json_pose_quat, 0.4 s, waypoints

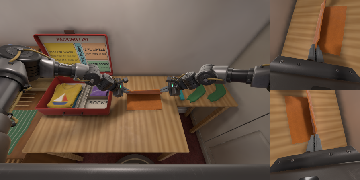R 574 -187 111, 30 52 -80, 93 3 37, 3. L 574 55 104, 34 -50 -80, -93 -3 -37, 3. Base. Head 0 52. Camera 125 0 688, 62 0 -79, 0 -100 0
{"right": {"position": [0.574, -0.187, 0.111], "rotation": [0.058, -0.622, -0.716, -0.311], "gripper": 0.003}, "left": {"position": [0.574, 0.055, 0.104], "rotation": [0.052, 0.646, -0.693, 0.315], "gripper": 0.003}, "base": [0.000, 0.000, 0.000], "head": [0.002, 0.906]}

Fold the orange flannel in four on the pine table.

{"right": {"position": [0.546, -0.189, 0.095], "rotation": [0.004, -0.609, -0.718, -0.337], "gripper": 0.004}, "left": {"position": [0.549, 0.053, 0.090], "rotation": [-0.005, 0.633, -0.696, 0.339], "gripper": 0.002}}
